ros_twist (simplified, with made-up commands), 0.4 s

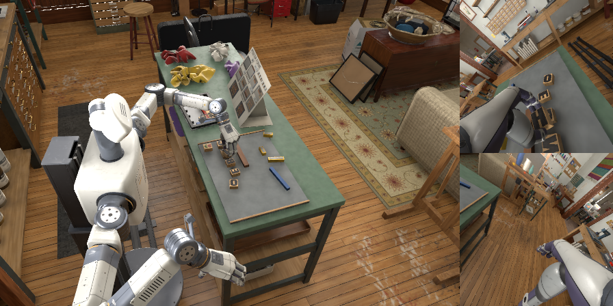R 402 -381 270, 0 0 -100, 100 0 0, 96, tips 15 -12 123, 21 106 124, 4 106 125, -13 107 122, -28 104 102. L 478 335 85, 3 -5 -100, -50 86 -6, 37, tips 15 -20 124, 24 -72 126, 6 -72 125, -10 -42 56, -22 -42 51. Base. Camera 363 -862 1249, 7 71 -70, 100 -7 3

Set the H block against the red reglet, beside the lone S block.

right_twist: {linear: {x: 0.000, y: 0.000, z: 0.000}, angular: {x: 0.00, y: 0.00, z: 0.00}}
right_gripper: {position: 0.096}
right_thumb: {thumb_x: 0.000, thumb_y: 0.000, thumb_z: 0.000}
right_index: {index_x: 0.000, index_y: 0.000, index_z: 0.000}
right_middle: {middle_x: 0.000, middle_y: 0.000, middle_z: 0.000}
right_ring: {ring_x: 0.000, ring_y: 0.000, ring_z: 0.000}
right_little: {little_x: 0.000, little_y: 0.000, little_z: 0.000}
left_twist: {linear: {x: -0.098, y: 0.258, z: 0.000}, angular: {x: -0.04, y: -0.02, z: 0.97}}
left_gripper: {position: 0.022}
left_thumb: {thumb_x: 0.000, thumb_y: 0.000, thumb_z: 0.000}
left_index: {index_x: 0.000, index_y: 0.000, index_z: 0.000}
left_middle: {middle_x: 0.000, middle_y: 0.000, middle_z: 0.000}
left_ring: {ring_x: 0.000, ring_y: 0.000, ring_z: 0.000}
left_little: {little_x: 0.000, little_y: 0.000, little_z: 0.000}
cmd_vel: {linear: {x: 0.000, y: 0.000}, angular: {z: 0.000}}
